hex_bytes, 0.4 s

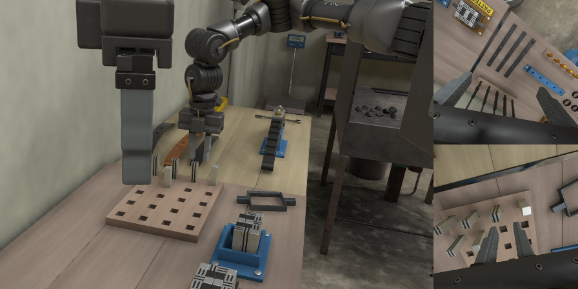R -14 428 1007, 1 100 -1, 97 -1 -23, 26. L -58 131 334, 0 100 0, 16 0 -99, 110. Base. Camera 537, 3 36 93, 100 -8 0

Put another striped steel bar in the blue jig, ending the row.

8CA7778DA81A800802C3A800800800800800800000800800800
